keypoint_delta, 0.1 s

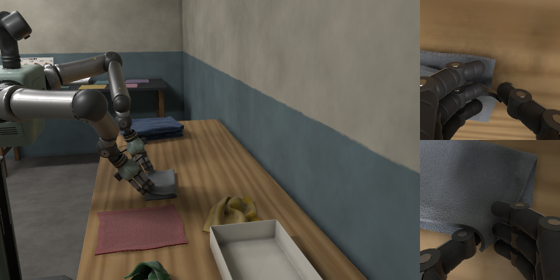R -256 632 1441, 54 79 27, 44 1 -90, 5, tips 0 -13 145, 23 10 146, 0 10 145, -23 10 146. L -292 634 1667, 37 93 8, -20 0 98, 12, tips 0 16 145, 23 -14 146, 0 -14 146, -23 -14 146. Base. Camera 674, 0 29 96, 100 0 0

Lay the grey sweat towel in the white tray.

R493490498496500508503500494t500495500i500505500m500505501r500505500 L493490498497500509501500493t500505500i500495500m500494500r500495500 B500500500
